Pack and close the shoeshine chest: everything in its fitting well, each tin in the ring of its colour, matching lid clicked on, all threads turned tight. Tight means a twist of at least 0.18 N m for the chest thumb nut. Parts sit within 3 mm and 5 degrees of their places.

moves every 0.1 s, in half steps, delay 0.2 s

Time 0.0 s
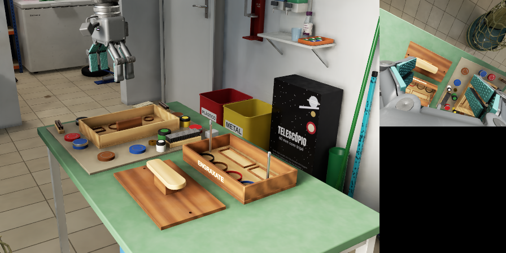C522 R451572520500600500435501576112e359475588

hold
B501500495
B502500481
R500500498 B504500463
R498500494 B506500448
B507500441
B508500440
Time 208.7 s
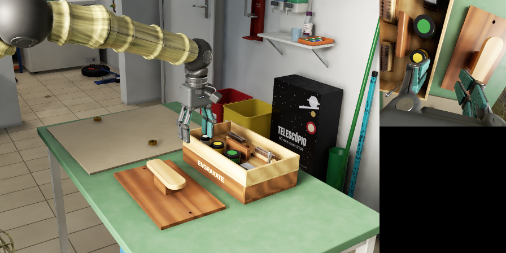C522 R502621541500600501414501449068e415528465

R424514442
R437520452
R452524462
R470526478
R486524491
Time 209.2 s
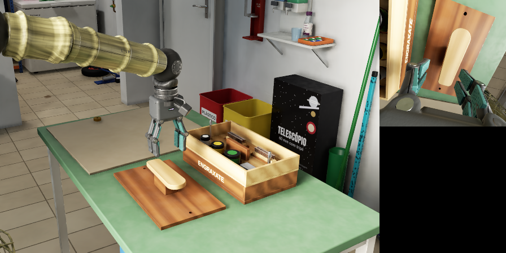C522 R483626527501600500414501450068e403532445

R496514499
hold
hold
hold
hold
hold
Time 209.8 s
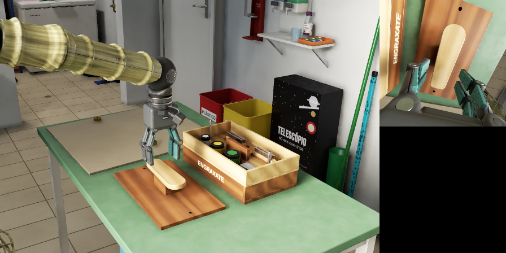C522 R482629525500600500414500450068e402533444

R500498500
hold
hold
R500500500
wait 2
R499514502
R499528502e508514500
R498540500
R498544500
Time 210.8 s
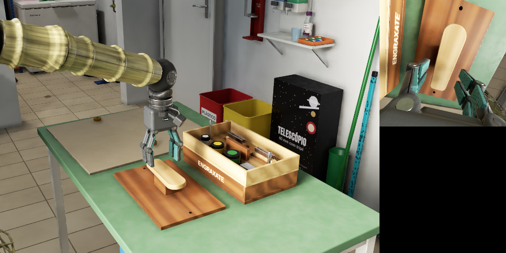C522 R482633526500600500414500450068e403534444

R498534500
R498522500
R500510500
hold
hold
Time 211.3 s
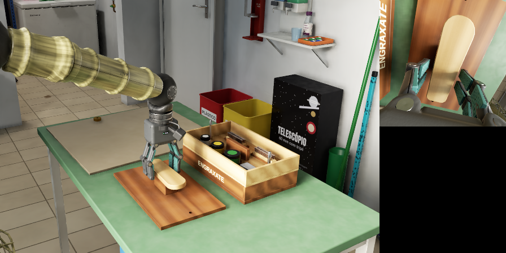C522 R482641525500600500414500450068e405536445

R499498502500500500460
R499498502500500500460
R498498500500500500460
R498500500500500500460
R500500500500500500490
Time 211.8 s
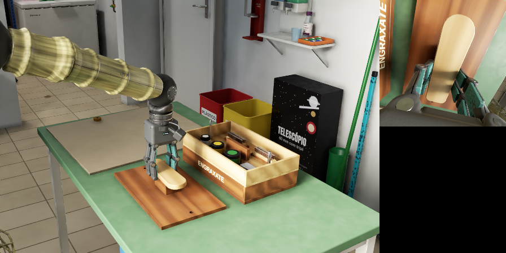C522 R482641525500600500414500450049e405536445

R500500500500500500490
R500500500500500500490
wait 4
R499482502
R499462502
R500434502e484484492
R503410503e482480494
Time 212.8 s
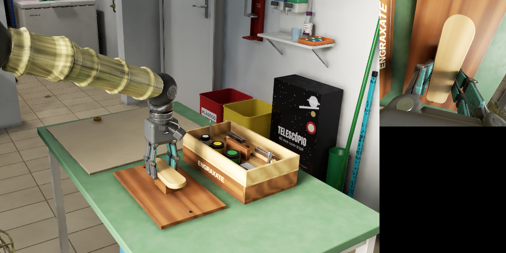C522 R482636525500600500414500450049e404535445

R515396511e487470507
R529398520
R551412531500498500500
R570428541
R581450546e545478576
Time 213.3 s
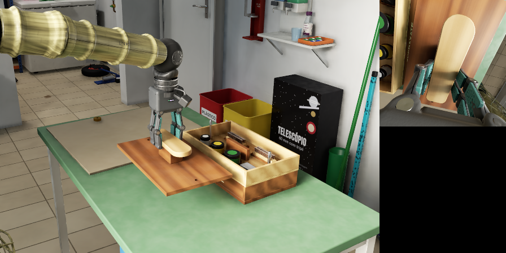C522 R488613529499600501414500449049e403527449

R588464551499498496500
R593474552
R593480554
R591486552e553512592
R590490550
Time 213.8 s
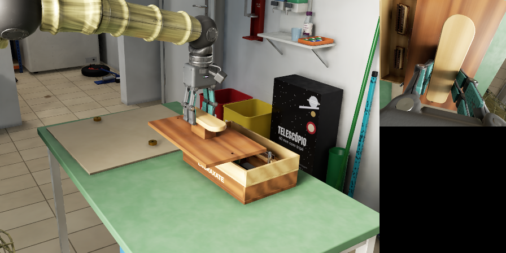C522 R513604542499600501414500448049e417524473

R581496544500498498500
R565502538
R543506525
R524508513
R509504504
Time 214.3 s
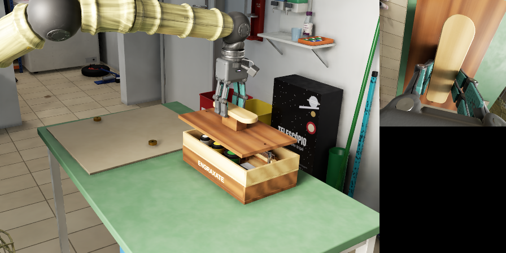C522 R533605553499600501415500447049e429530494

hold
hold
R498494500500500498500
hold
R498496500
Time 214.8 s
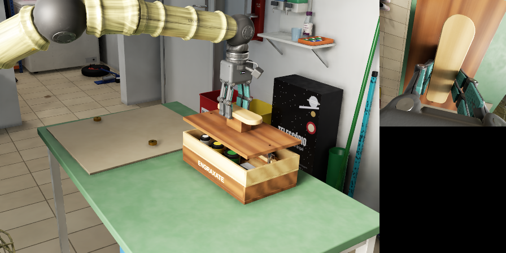C522 R534606553500600501415500447049e430531496

R496498501498500499500
R497502503
R497504503
R499506502498500500500
R498506500
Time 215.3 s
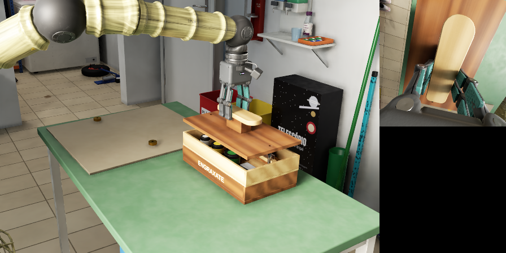C522 R534608553501600500415501447049e430531496

R498506500
R498506500
R498508500
R499508502
R499506502
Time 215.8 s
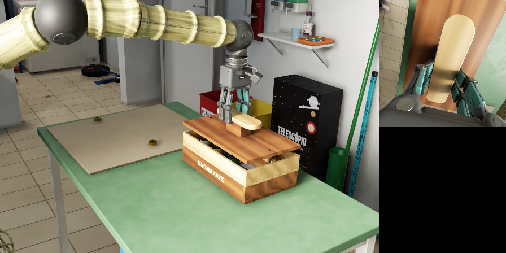C522 R534611553500600500415500447049e430532496

R498506500e502508493
R498506500
R498508500
R499506502
R499504502
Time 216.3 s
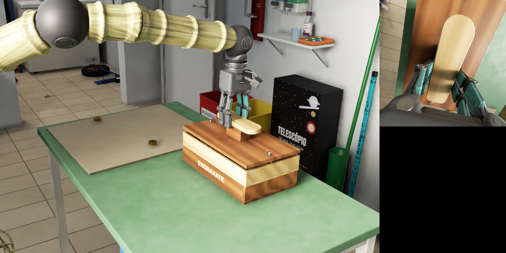C522 R534614553500600500415500447049e431534495

R498502500
hold
hold
R498500500500500500512
hold
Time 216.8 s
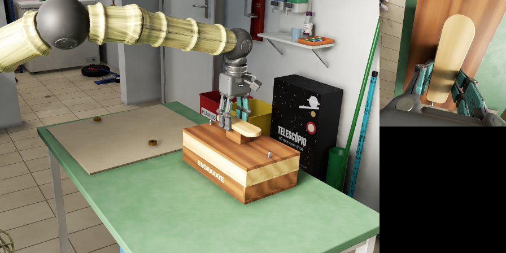C522 R534616553500600499415500447049e431535495

hold
hold
hold
R499498502
hold
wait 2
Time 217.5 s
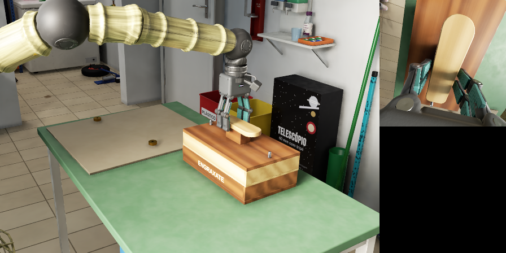C522 R534616553500600500415500447061e431535495

R500482500
R498464500
R495442503
R489432507
R472448519500496500500
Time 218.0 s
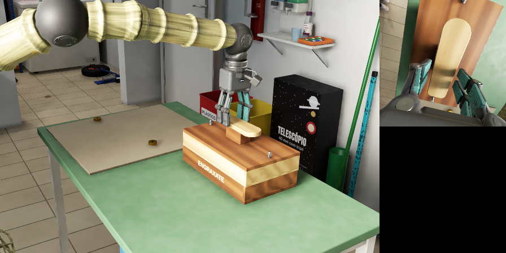C522 R533609553500600500415500447061e430532496

R452474532500494500485
R434500543500490500500e483478479
R422520550500484500500e484484475
R416534553500478502500e487488481
R417540555500476502500e491492488
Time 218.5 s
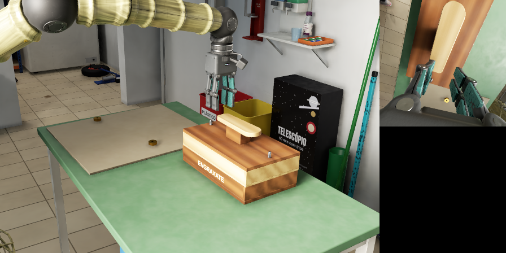C522 R517605564501600500421501439046e425524491

R419542557500476502500e494494493
R419546555500476502500e497496497
R420546552500478502500e500500502
R418550553500478502500e501502506
R420550552500476502500e505502511
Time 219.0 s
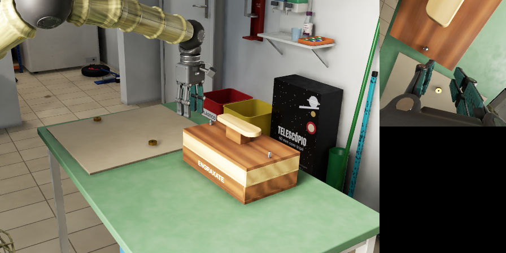C522 R497616578500600500435500424046e423523490

R424550551500476502500e508502515
R424554551500480502500e509504520
R429554548502484500500e510506524
R440552539502490500500e510506522
R454548530500494502500e510508524
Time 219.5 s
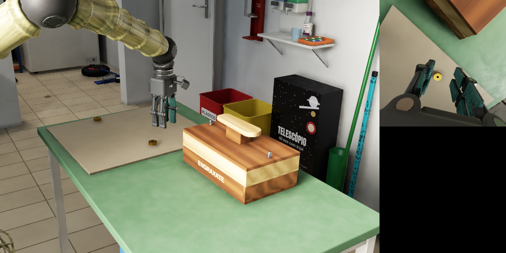C522 R475632593501600500452500412046e425523495

R472540519500496502500e511510518
R488528509e508510508
R497514503
R498504500
hold
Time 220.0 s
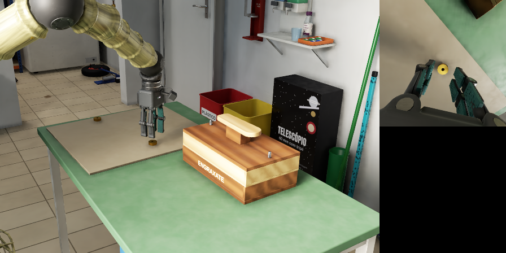C522 R469640596500600500454500411046e427525500

hold
R500510500
R500522500
R500530500
R500530500
R498522500
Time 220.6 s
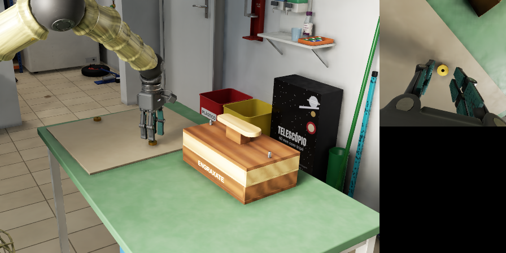C522 R469644596500600500454500411046e428527501

R498516500
hold
R500502500
R500498500500502500472
hold
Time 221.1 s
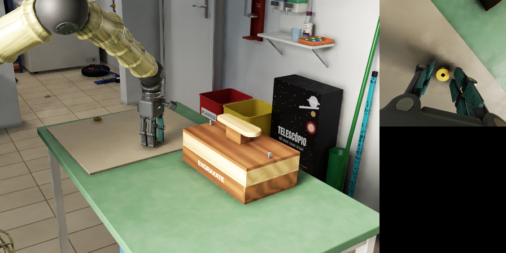C522 R469648596500600500454500411046e429528502

hold
hold
hold
hold
R500484500500498500490
R502466500e493492487
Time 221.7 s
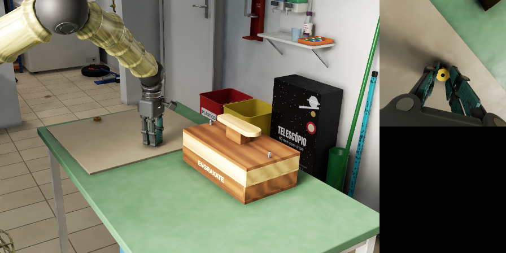C522 R469648596500600500453500412025e429528502

R513444495500490500500e489490478
R532430486500478500500e489492472
R560424475500460500500e493504465
R584428463500442500500e502518465
R599438458500430502500e507528469
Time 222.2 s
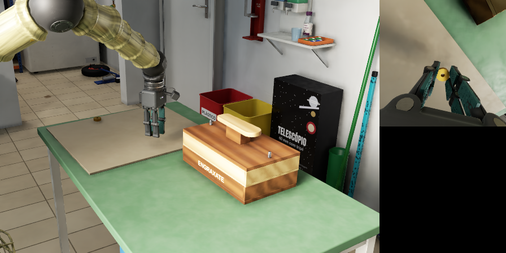C522 R474635594500600500465500406025e427526495

R601444457500430502500e510530481
R599450458500434500500
R593456461500440498500
R581464468500456498500
R564478474500474498500
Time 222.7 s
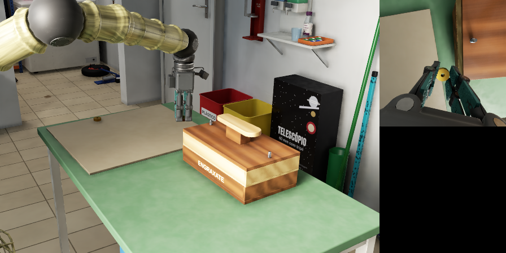C522 R501619582499600500526501404025e429534491

R543492483500488498500
R525502492
R510506498
hold
hold
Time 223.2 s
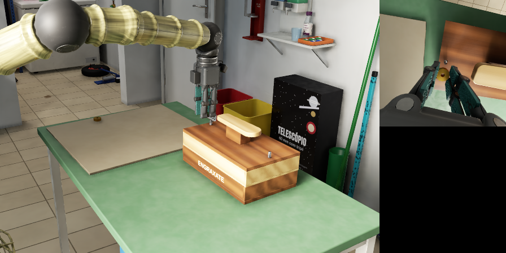C522 R514616576500600500543500410025e431536493

hold
hold
R508502506
R517504510
R517506512500498500500
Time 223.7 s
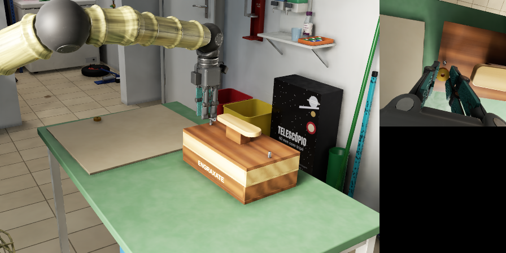C522 R515616577500600500543500410025e431536494

R515506511
R508506506e506512507
R500506502
R500508498
R498506500
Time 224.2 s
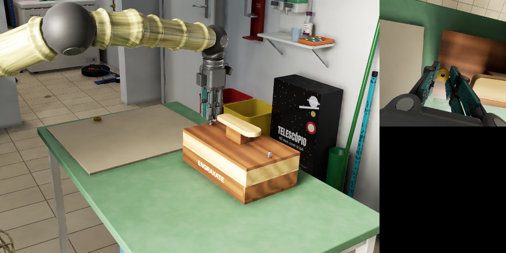C522 R518618578500600500543500410025e433539497

R499504502
hold
hold
R498504500
R498510500
R500512500
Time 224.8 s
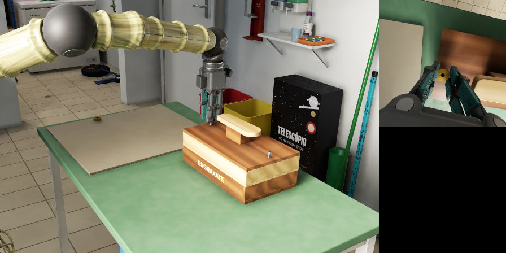C522 R518619578500600500543500410025e433539497

R500508502500508500500
R499504502500544500500
R499500502500582498500e496484507
R498500500500598498500
R498500500500602498500
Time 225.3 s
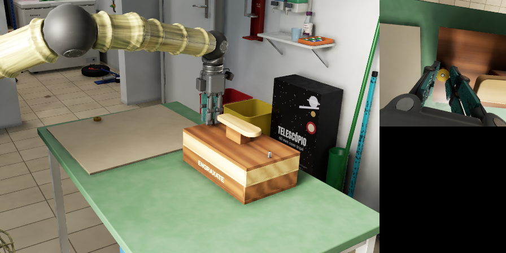C522 R518622578500600500512500401025e433538498

R498500500498606499500e494476518
R499500502498606499500
R498500500498608499500
R498500500498608500500e492474525
R498500500498608500500
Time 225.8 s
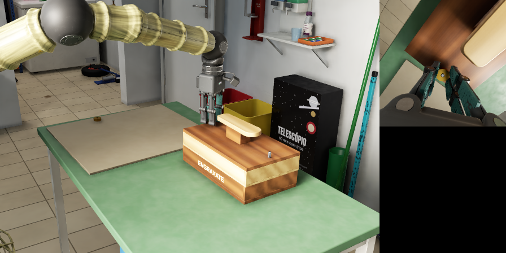C522 R518622578500600501430501428025e431531503

R498500500498608499500e492474527
R498500500496608499500
R498500500498608500500
R498500500498608500500
R498500500498608500500e489474538
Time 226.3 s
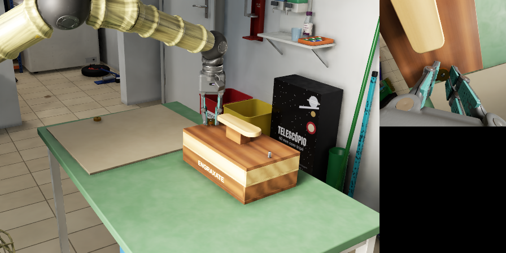C522 R518622578500600501403500523025e428523510

R498500500498608499500
R498500500498608499500e488474542
R498500500498608500500
R498500500496608501500
R498500500496608501500
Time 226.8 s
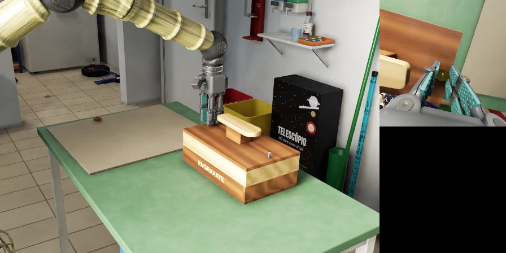C522 R518622578500600501479499598025e424516520

R498500500496608499500e486478553
R498500500496606499500
R500500500498608500500
R498500500498610500500
R498500500496604501500
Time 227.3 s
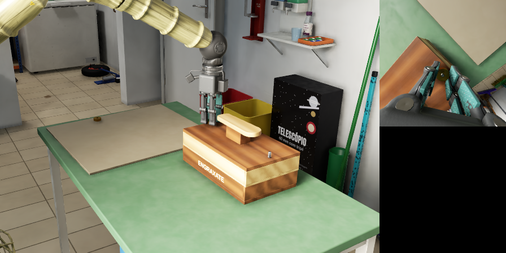C522 R518622578500600501573499568025e420510534

R500500500496570501500e490496542
R500500500498528500500
hold
hold
R500500500500500500513
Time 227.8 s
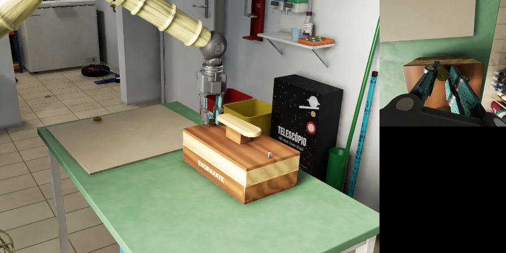C522 R518622578500600500598500522025e418508543

hold
hold
hold
R498498500500482500500
R498498500500442500500
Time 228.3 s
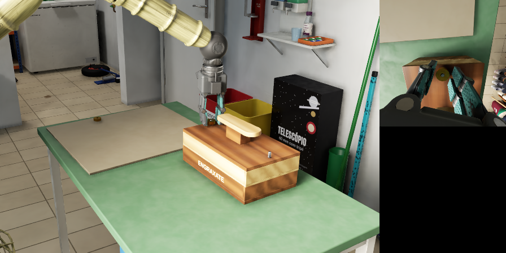C522 R518622578500600500598500522038e418508543

R498500500500410500500
R500500500500398502500e517516444
R500500500500398502500
R500500500500398500500
R499498502502398500500e516520447
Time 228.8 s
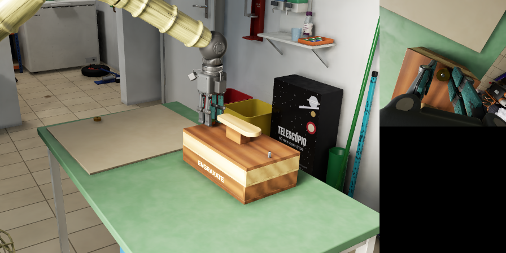C522 R518622578500600500554500584038e421511532

R499498502502396501500
R500500498500398502500
R500500500500396502500e516526455
R499498502502396501500
R498500500502398501500
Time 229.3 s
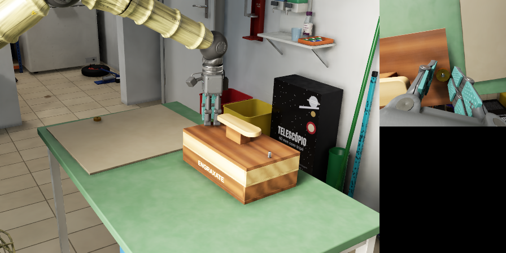C522 R518622578500600500460500591038e425517518

R500500500500398500500e514530464
R500500502500398500500
R499500502502396501500
R498498500502396501500
R500498500502396500500e511528470
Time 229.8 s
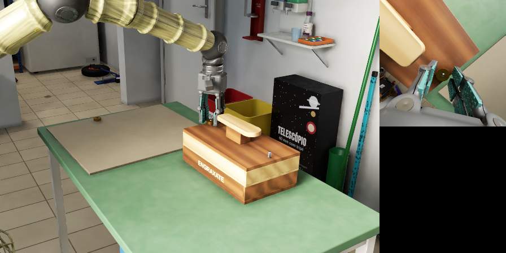C522 R518622578500600500404500528038e429525509

R499500502500398500500
R499500502500398502500e511530477
R499498502500396502500
R500500500502396501500
R498500500502398501500e507526480
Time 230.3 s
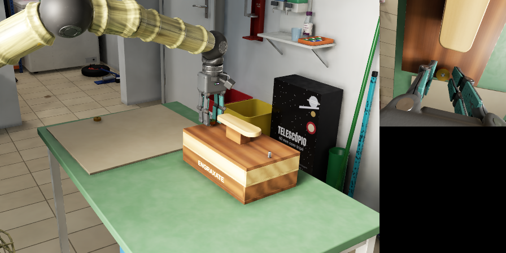C522 R518622579500600500424500435038e432532502

R498500500500398500500
R500500500500398500500
R499498502500414502500e507524486
R499498502500454502500
R500500500
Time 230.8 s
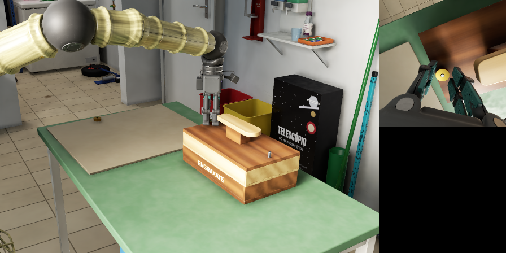C522 R518622578500600500510500400038e433539498

hold
R499498502500500498480
hold
hold
hold
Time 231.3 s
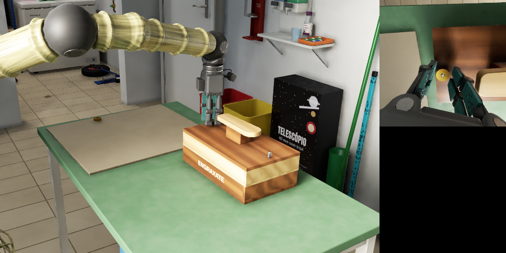C522 R518622578500600500523499403026e434539497

hold
hold
R498500500500544500490
R498500500500588500500
R498500500500602498500e493478514
R498500500500602498500
